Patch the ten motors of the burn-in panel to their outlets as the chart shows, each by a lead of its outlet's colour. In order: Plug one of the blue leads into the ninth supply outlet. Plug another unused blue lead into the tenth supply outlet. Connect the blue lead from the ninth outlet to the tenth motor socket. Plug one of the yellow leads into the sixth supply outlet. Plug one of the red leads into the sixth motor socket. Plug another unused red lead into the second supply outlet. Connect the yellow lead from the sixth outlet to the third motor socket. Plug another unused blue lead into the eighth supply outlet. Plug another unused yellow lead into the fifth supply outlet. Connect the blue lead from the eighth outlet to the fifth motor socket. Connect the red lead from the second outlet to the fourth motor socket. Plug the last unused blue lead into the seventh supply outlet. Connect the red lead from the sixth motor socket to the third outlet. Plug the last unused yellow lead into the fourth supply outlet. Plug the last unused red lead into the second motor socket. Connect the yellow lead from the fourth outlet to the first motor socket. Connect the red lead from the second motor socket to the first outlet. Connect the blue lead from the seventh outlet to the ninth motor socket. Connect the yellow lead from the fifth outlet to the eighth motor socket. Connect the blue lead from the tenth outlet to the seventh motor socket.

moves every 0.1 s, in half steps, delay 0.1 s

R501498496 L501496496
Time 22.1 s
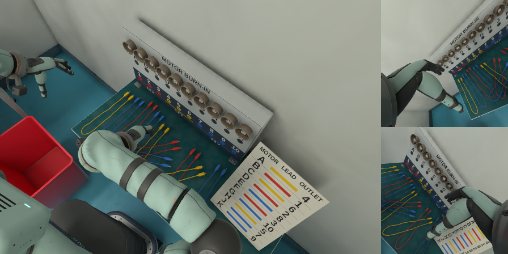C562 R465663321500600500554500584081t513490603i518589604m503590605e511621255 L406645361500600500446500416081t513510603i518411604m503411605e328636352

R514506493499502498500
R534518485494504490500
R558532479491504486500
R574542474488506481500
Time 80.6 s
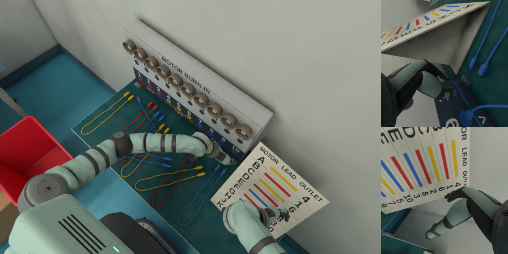C562 R566698270535582455579500561081t513490603i518589604m503590605e556631210 L544745344537582545423500564012t513478604i513443605m505463562e438710340

L483510486
L470528470500502500500
L465544467500504500500
L467556467498504500500
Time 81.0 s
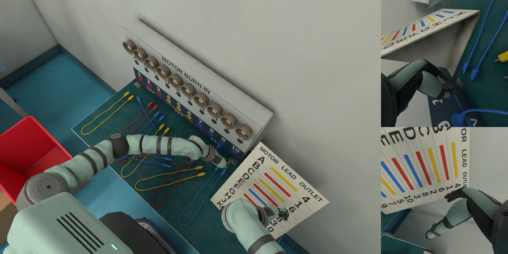C562 R566698270535582455579500561081t513490603i518589604m503590605e556631211 L540750340537582544424500565012t513478604i513443605m505463562e435713340

L478554480
L491544494
L498524500
L499504498
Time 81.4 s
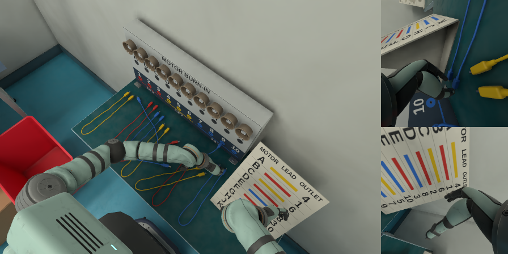C562 R566698270535582455579500561081t513490603i518589604m503590605e556631211 L536761337538582543425500566012t513478604i513443605m505463562e431719338

hold
hold
L498504500500496500500
L498512500500492500500
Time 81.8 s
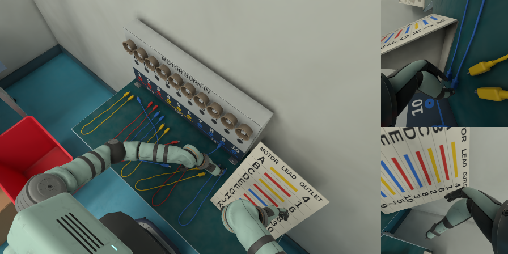C562 R566698270535582455579500561081t513490603i518589604m503590605e556631211 L536762337538582543424500565012t513478604i513443605m505463562e431719337

L498516500502490500500
L499514498502490500500
L499506498
hold
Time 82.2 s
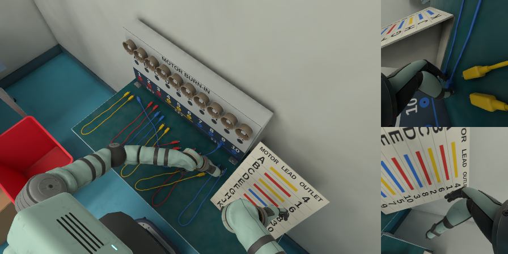C562 R566698270535582455579500561081t513490603i518589604m503590605e556631211 L536765337534582546420500560012t513478604i513444605m505463562e431722335

Li500500501
hold
Lt500498500i500501500
L498498500t500496500i501506500
L498494500
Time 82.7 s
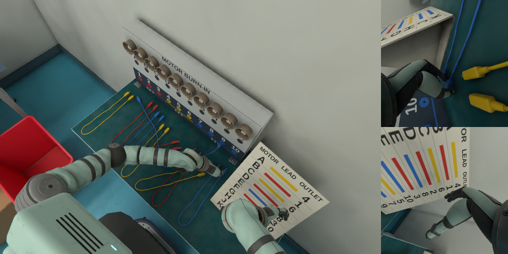C562 R566698270535582455579500561081t513490603i518589604m503590605e556631211 L536765337535582546420500560011t513477604i513445605m505463562e431722334

Lt499496500i500505500
Lt500497500i500505500
Lt500497500i500505500
Lt500499500i500503499
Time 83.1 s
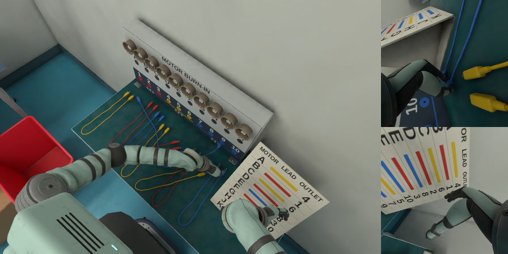C562 R566698270535582455579500561081t513490603i518589604m503590605e556631211 L536765337534582546420500560004t513474604i513450606m505463562e431722334

Lt501492498i502508497m500500499
Lt501486495i502513494m500500497
Lt502484494i503514494
L498492500t502482493i503516493m500500497
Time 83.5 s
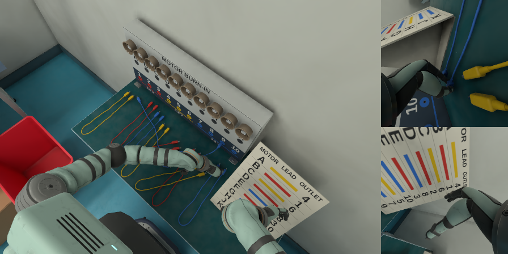C562 R566698270535582455579500561081t513490603i518589604m503590605e556631211 L536765337534582546420500560002t513472604i513452605m505463560e431722334

L496474499t502480492i503519491m500500497
L496452499i502520490
L498428500t503481492m500500497
L504414501t505481492
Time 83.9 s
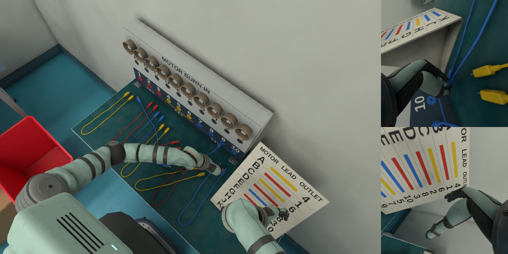C562 R566698270535582455579500561081t513490603i518589604m503590605e556631211 L536758337534582546420500560001t511471604i515452605m505463557e431721336

L522422511500506500500
L542444520500512500500m500500498
L543490525500510500500
L534530522500508500500
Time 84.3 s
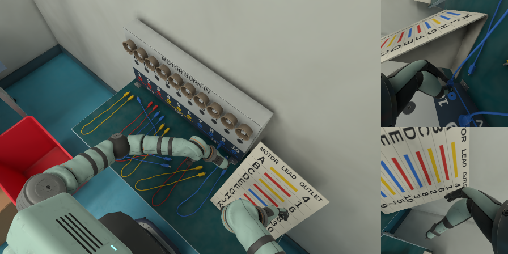C562 R566698270535582455579500561081t513490603i518589604m503590605e556631211 L543744340537582544423500564001t512471604i515452605m506463554e436712340

L524536522m500499499
L517526523
L507512512
hold
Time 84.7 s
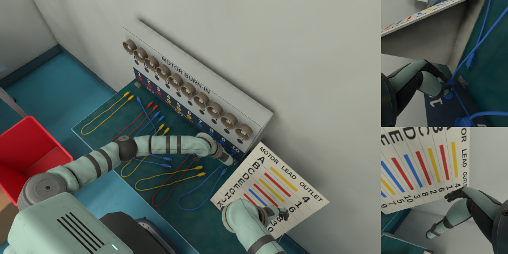C562 R566698270535582455579500561081t513490603i518589604m503590605e556631211 L549752345538582543425499566002t512471604i514452605m506462553e443710337

hold
hold
L500496502500496500500
L503496503500494500500
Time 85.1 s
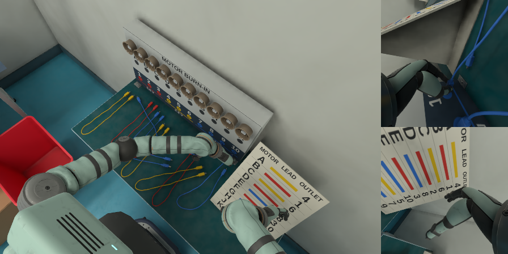C562 R566698270535582455579500561081t513490603i518589604m503590605e556631211 L549752345538582544425499566002t512471604i514452605m506462553e443710336

L503498503500494500500t505480492m500500499
L501498502500494500500
L501496502
L503496505500498500500
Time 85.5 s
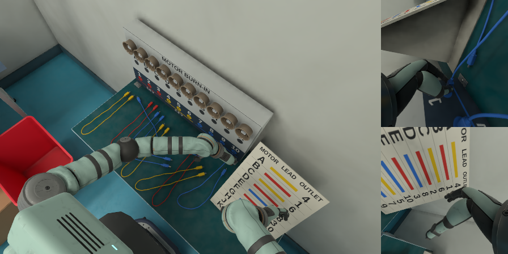C562 R566698270535582455579500561081t513490603i518589604m503590605e556631211 L550752346535582545422499562002t513472604i514452605m506462552e445709336

L503496507
L503494505
L501496504
hold
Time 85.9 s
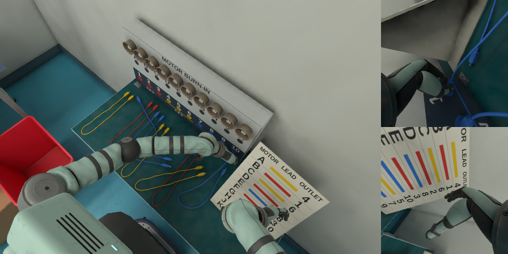C562 R566698270535582455579500561081t513490603i518589604m503590605e556631211 L551752347535582545422499562002t515472604i514452605m506462552e446708335

hold
L497498505t502477490i503522489
L498498510t503474488i504524487
L499498512
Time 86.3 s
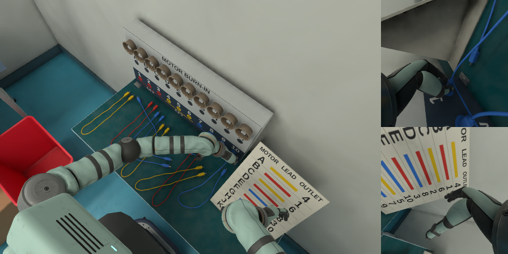C562 R566698270535582455579500561081t513490603i518589604m503590605e556631211 L551752347535582545422500562002t515472604i515452605m506462552e447708335

L499500514i504525487
Lt502474488
hold
hold
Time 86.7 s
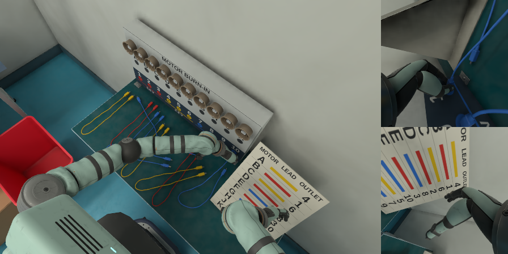C562 R566698270535582455579500561081t513490603i518589604m503590605e556631211 L552752348535582545422500562001t516471604i514452605m506462552e447708335

hold
L497500512
L497500514
L498500516
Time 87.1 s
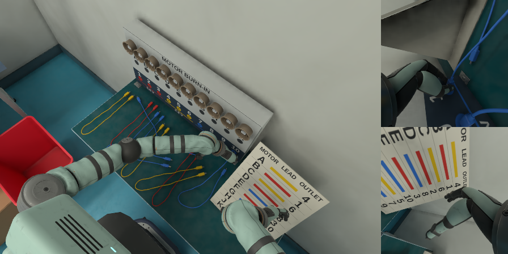C562 R566698270535582455579500561081t513490603i518589604m503590605e556631211 L551752348535582545422500563001t516471604i514452605m506462552e447708335

L500500518
L501500521
L502500517
L500500516t501475488i505526485
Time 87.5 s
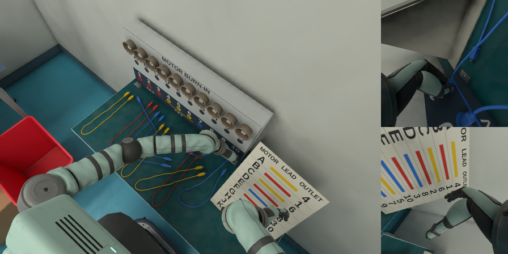C562 R566698270535582455579500561081t513490603i518589604m503590605e556631211 L552752349535582544422500563001t515471604i514452605m506462552e448707334

L499500514
L497498503
L493496494
L493496494
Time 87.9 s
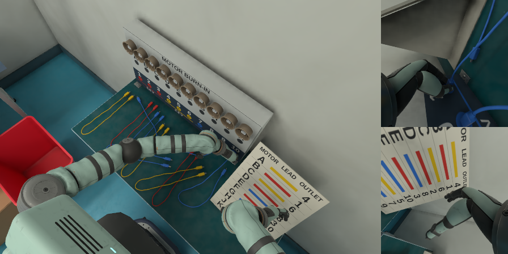C562 R566698270535582455579500561081t513490603i518589604m503590605e556631211 L552752349535582545422499562001t514471604i514452605m506462552e448707334

hold
hold
Lt502481493i504520491
Lt501493498i501507498
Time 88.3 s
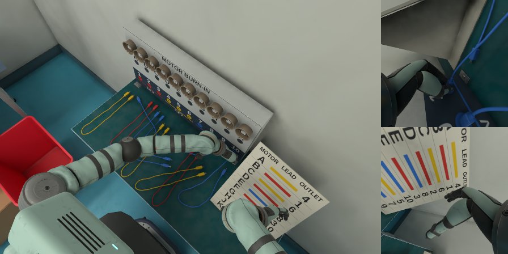C562 R566698270535582455579500561081t513490603i518589604m503590605e556631211 L552752349535582545422499562001t513471604i513452605m506462552e447708335

Lt501500500i500499500
Lt500501500i500499500
Lt500501500i500499500
Lt500502499i500499499
Lt500505500i500496500m500500501
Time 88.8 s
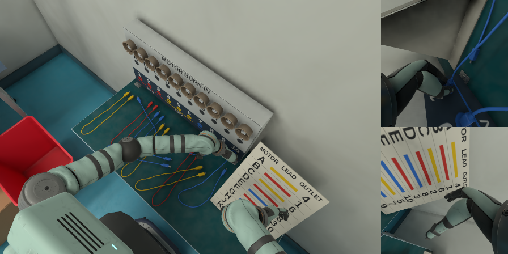C562 R566698270535582455579500561081t513490603i518589604m503590605e556631211 L552752349535582545422499562005t513473604i513449605m506462552e447708335

Li500494500m500502503
Li500496501m500500505
Lm500501506
L497494497m500500505
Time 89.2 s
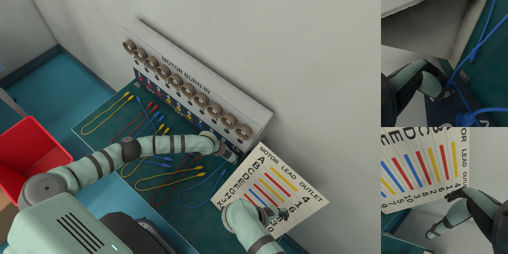C562 R566698270535582455579500561081t513490603i518589604m503590605e556631211 L552752348535582545422499562011t513477604i513444605m506463555e447708335

L489478487m500500504
L476464480m500500503
L454468485500494498500
L434476501500488500500
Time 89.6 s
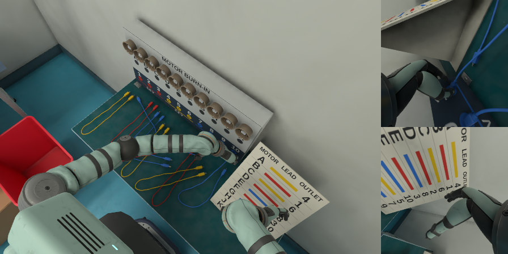C562 R566698270535582455579500561081t513490603i518589604m503590605e556631211 L549748346535582545422499562012t513478604i513444606m506464561e444708337

L421490529498482500500
L415500554498476500500m500500501
L415504564500474500500
L415506566500474500500
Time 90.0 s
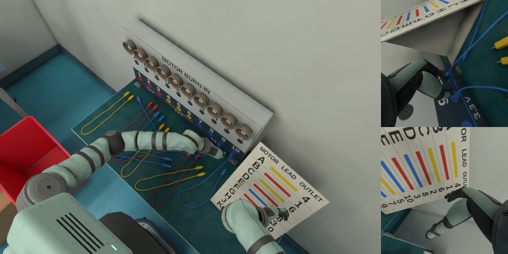C562 R566698270535582455579500561081t513490603i518589604m503590605e556631211 L533745352529582549414500551012t513478604i513444606m506464562e429713344

L415504566500474500500
L415504564500474500500
L417506565500476502500
L417504565500476502500
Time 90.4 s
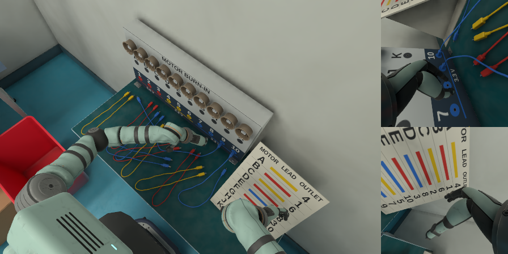C562 R566698270535582455579500561081t513490603i518589604m503590605e556631211 L515747367519582554406501533012t513478604i513444606m506464562e412715348

L417504565500474500500
L415504564500474500500
L415504564502474500500e448502496
L417504565502474500500
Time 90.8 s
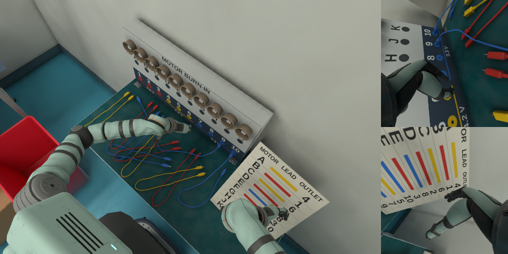C562 R566698270535582455579500561081t513490603i518589604m503590605e556631211 L496749382509582556401500515012t513478604i513444606m506464562e398714349

L417504565500474500500
L417504565500474500500
L417504565502474500500
L417504565501474502500
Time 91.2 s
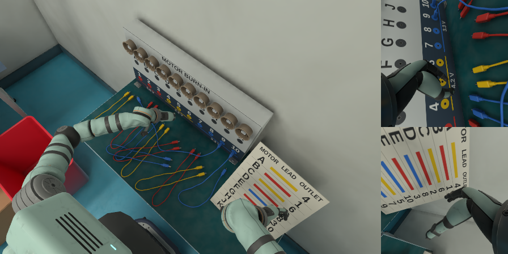C562 R565698270535582455579500561081t513490603i518589604m503590605e556631211 L477750397498582557400501495012t513478604i513444606m506464562e386713348

L419504563500474500500
L419502563500474500500
L417502565502476500500
L419504563502476500500
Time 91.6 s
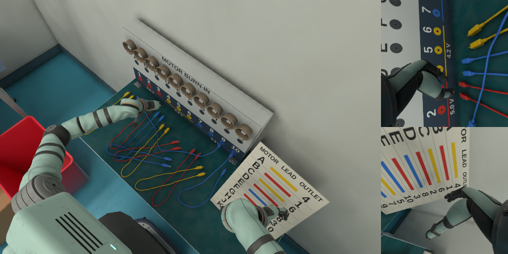C562 R565698270535582455579500561081t513490603i518589604m503590605e556631211 L459752412486582555403500475012t513478604i513444606m506464562e378711348

L422512560500476500500
L432524552500478500500
L460534530501488502500
L488540507
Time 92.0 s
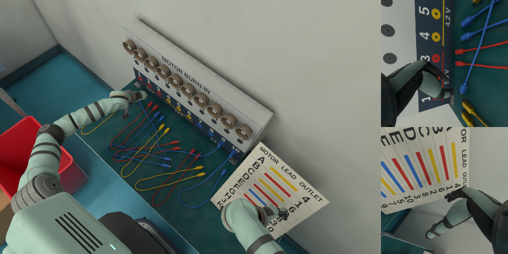C562 R565698270535582455579500561081t513490603i518589604m503590605e556631211 L442756426477583552409501459012t513478604i513444606m506464562e375709347

L500526498
hold
hold
L501496496
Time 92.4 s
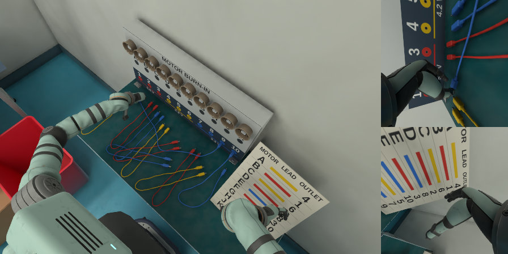C562 R565698270535582455579500561081t513490603i518589604m503590605e556631211 L440762427476582552409500458012t513478604i513444606m506464562e376711346

hold
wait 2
L503496497
hold
hold
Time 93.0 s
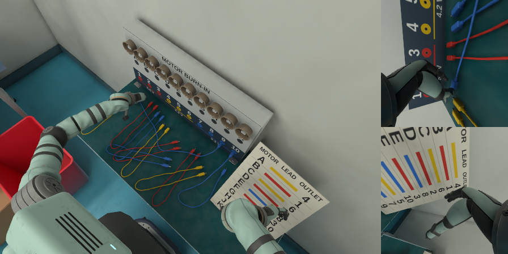C562 R565698270535582455579500561081t513490603i518589604m503590605e556631211 L441762427476582552409500458012t513478604i513444606m506464562e377712346

hold
L499504498500496498500
L499510498500492498500
L499514498500492500500
L499512498500494500500
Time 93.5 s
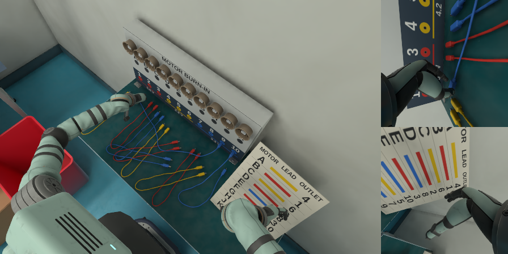C562 R565698270535582455579500561081t513490603i518589604m503590605e556631211 L441763427475582551411501455012t513478604i513444606m506464562e377713346

L499506498500496500500
hold
L499496498
Li499500499
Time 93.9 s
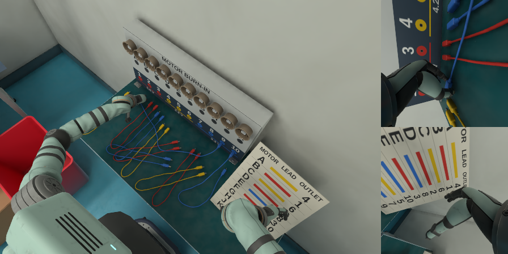C562 R565698270535582455579500561081t513490603i518589604m503590605e556631211 L440766426473582550412500452012t513478604i513444605m506464562e379715345

hold
hold
Lt499496500i500504500
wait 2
Lt500497500i500504500
Lt500497500i500504500
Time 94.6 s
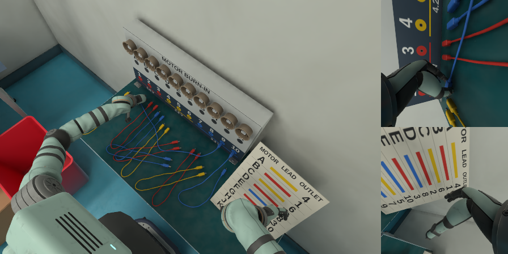C562 R565698270535582455579500561081t513490603i518589604m503590605e556631211 L440766426473582550412500452006t512475604i513447605m506464563e379715345

Lt500497500i500504500
Lt500500501i500501500
Lt501495499i501506498m500500499
Lt501489496i502512495m500500497
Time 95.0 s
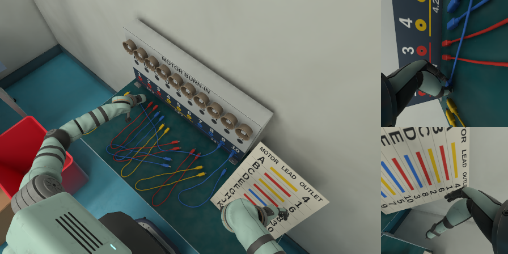C562 R565698270535582455579500561081t513490603i518589604m503590605e556631211 L440766426473582550412500452004t512473605i513450606m506464563e379715345

Lt502484494i503515494
Lm500500497
Lt501484495m500500497
hold
